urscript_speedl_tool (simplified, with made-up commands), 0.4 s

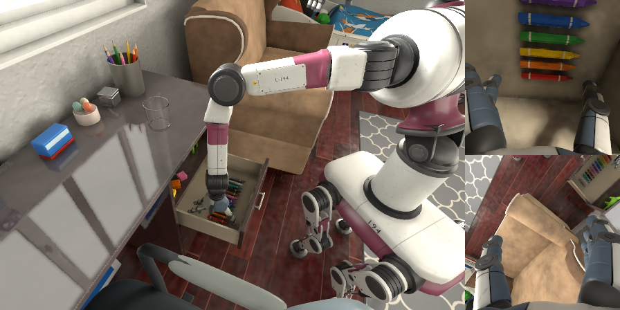R 346 203 944, 0 100 0, -90 0 -43, 126, tips 0 -75 145, 23 74 147, 0 74 147, -23 74 147. L -12 874 527, 0 100 0, 94 0 -33, 126, tips 0 76 145, 23 -100 131, 0 -73 147, -23 -103 129. Camera 905, 4 70 71, 100 -6 0

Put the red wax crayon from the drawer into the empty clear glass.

right: speedl(in_tool([0.000, 0.000, 0.000, 0.00, 0.00, 0.00]), a=5)
right: rq_move(0)
right: set_thumb([0.000, 0.000, 0.000])
right: set_index([0.000, 0.000, 0.000])
right: set_middle([0.000, 0.000, 0.000])
right: set_ring([0.000, 0.000, 0.000])
left: speedl(in_tool([0.000, 0.001, 0.035, 0.00, 0.00, 0.00]), a=5)
left: rq_move(0)
left: set_thumb([0.000, 0.000, 0.000])
left: set_index([0.000, 0.000, 0.000])
left: set_middle([0.000, 0.000, 0.000])
left: set_ring([0.000, 0.000, 0.000])
